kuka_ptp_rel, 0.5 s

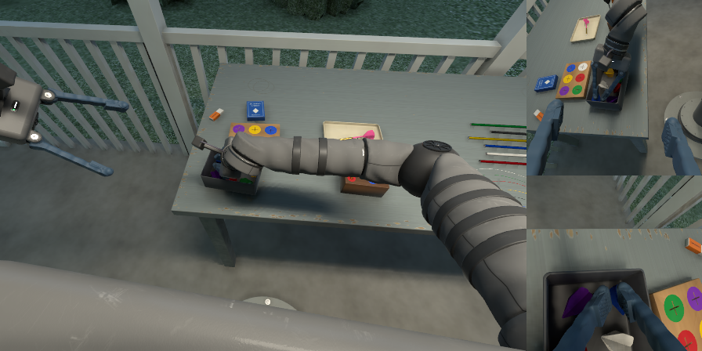R joints 68 5 -95 94 -163 67 -12, 509 211 40, 43 48 -76, 88 -3 48, 8. L joints -20 62 43 124 -99 104 -104, 373 359 263, 30 -68 -66, -93 -5 -36, 124. Camera 91 11 615, 56 9 -83, 15 -99 0

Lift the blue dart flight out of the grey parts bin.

R: PTP_REL {A1 -0.58, A2 -0.72, A3 -0.03, A4 -1.69, A5 0.12, A6 -0.95, A7 -0.28}
R: GRIP(9.0)
